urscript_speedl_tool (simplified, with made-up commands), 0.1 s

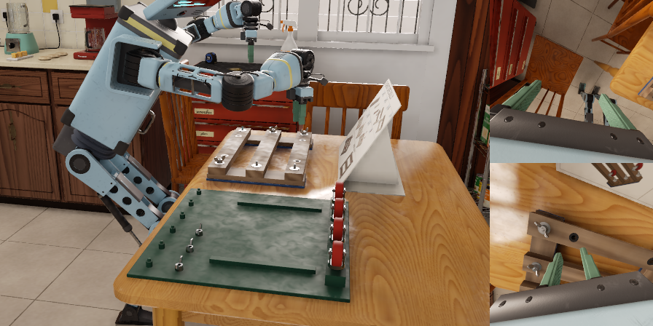R 196 457 1773, 2 100 0, 35 0 -94, 34. L 30 319 2304, 1 100 0, 2 0 -100, 110. Base. Camera 1338, 1 33 94, 100 -2 0

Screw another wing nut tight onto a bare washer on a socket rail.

right: speedl(in_tool([-0.202, 0.192, 0.005, -0.06, -0.04, -0.43]), a=5)
right: rq_move(176)
left: speedl(in_tool([0.000, 0.000, 0.000, 0.00, 0.00, 0.00]), a=5)
left: rq_move(0)
set_base([0.000, 0.000, 0.00])
